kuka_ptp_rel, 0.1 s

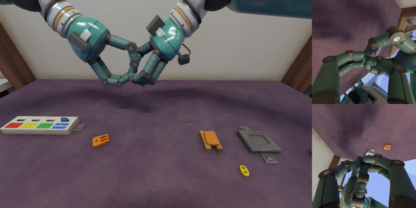R joints 71 39 -57 92 -86 56 35, 478 59 120, -1 71 -71, -93 -26 -25, 8, tips 0 -15 129, 12 6 130, -12 15 131. L joints 76 60 -72 98 -60 46 -54, 475 58 121, -1 -71 -70, 1 -70 71, 1, tips 0 11 129, 12 -7 131, -12 -8 130. Torso joints 473. Base. Head 0 36. Camera 195 -1 240, 81 0 -59, 0 -100 0

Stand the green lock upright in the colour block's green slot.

R: PTP_REL {A1 -0.07, A2 0.14, A3 0.04, A4 0.21, A5 -0.01, A6 -0.04, A7 0.04}
R: GRIP(0.0)
L: PTP_REL {A1 0.09, A2 0.01, A3 -0.07, A4 0.16, A5 -0.13, A6 -0.09, A7 0.22}
L: GRIP(0.0)
SET_base({forward -1.5, left 16.0, turn_left -0.04})
